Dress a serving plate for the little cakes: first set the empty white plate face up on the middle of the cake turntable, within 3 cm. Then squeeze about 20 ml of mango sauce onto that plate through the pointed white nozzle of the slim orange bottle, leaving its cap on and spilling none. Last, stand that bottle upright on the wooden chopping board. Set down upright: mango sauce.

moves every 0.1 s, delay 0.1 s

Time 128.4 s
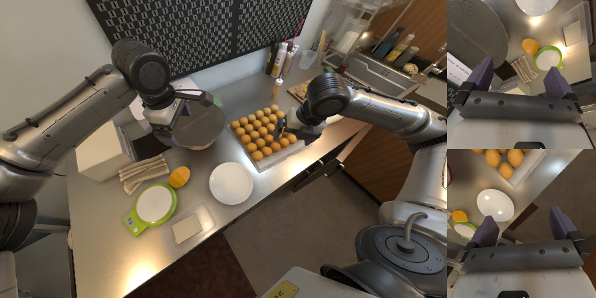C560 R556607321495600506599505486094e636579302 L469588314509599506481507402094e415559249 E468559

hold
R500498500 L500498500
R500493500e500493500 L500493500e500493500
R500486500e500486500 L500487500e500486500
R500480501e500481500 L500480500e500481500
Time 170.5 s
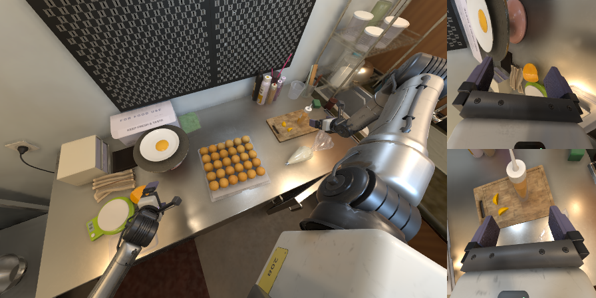C560 R634664389484564575598500520092e620559332 L431657286485567573514574435094e410623176 E448561

hold
hold
hold
hold
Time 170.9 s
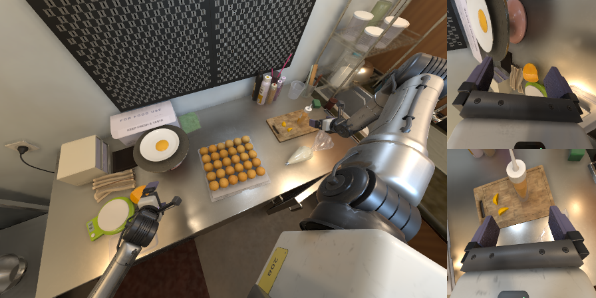C560 R634664389484564575598500520092e620559332 L431657286485567573514574435094e410623176 E448561

hold
hold
hold
hold
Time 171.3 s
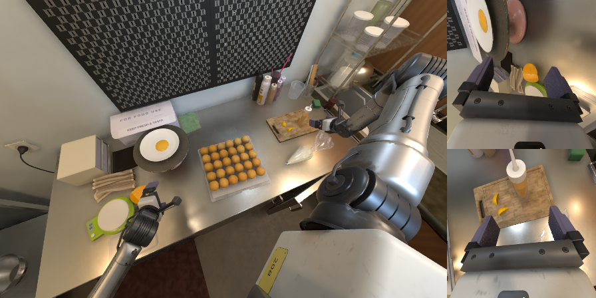C560 R634664389484564575598500520092e620559332 L431657286485567573514574435094e410623176 E448561

hold
hold
hold
hold
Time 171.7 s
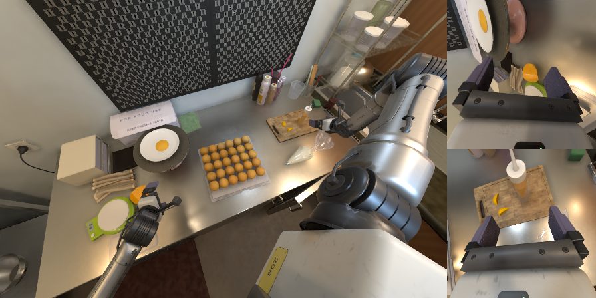C560 R634664389484564575598500520092e620559332 L431657286485567573514574435094e410623176 E448561

done
